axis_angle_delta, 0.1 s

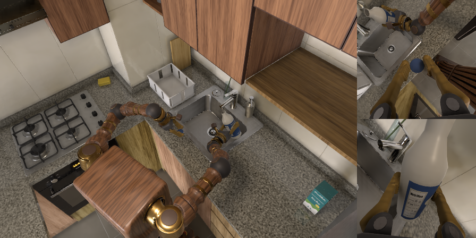R 743 -96 1012, 99 4 -11, 10 -86 50, 66. L 441 40 1185, 35 -40 -85, -75 -66 0, 31. Camera -112 -517 2272, 44 44 -78, 62 -78 -9

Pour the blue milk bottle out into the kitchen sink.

right position: 0.2 0.9 -0.4; rotation: -0.99 -0.13 0.00 10.5; gripper: 5.7
left position: -0.1 0.0 0.0; gripper: 2.4
